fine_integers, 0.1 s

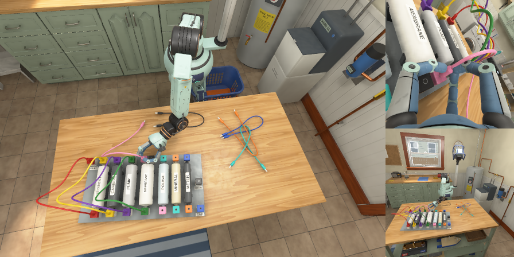R 595 -353 87, 50 -80 -32, -77 -59 26, 9, tips 0 -14 133, 10 8 132, 0 10 131. Base. Camera 884 -197 937, -42 12 -90, 19 98 4
59514,-35324,8658,19637,-7504,12058,883,0,-1420,13326,1030,777,13216,-42,1013,13108,0,0,0

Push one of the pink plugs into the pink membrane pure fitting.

59199,-35133,6534,19838,-7462,11840,1636,0,1055,11343,-1650,-891,10389,1710,-1015,10413,-7,-1,1
